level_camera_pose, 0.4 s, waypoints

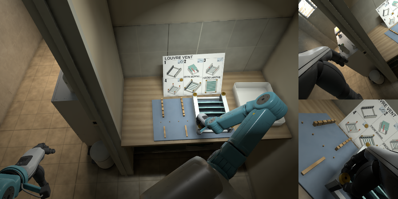R 270 1122 578, -1 100 0, -18 0 98, 15, tips 4 31 122, 24 60 125, 4 61 125. L -333 616 178, 0 100 0, 18 0 -98, 96, tips 15 12 123, 21 -106 124, 4 -106 125. Base. Camera 1216, -3 82 57, 100 4 0
R567781395499600500482500598015t500500500i500500500m500500500 L417654294500600500518500402096t500500500i500500500m500500500 B500500500

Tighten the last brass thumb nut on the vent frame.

R568781394500600500482500598025t503493501i498502499m501505501
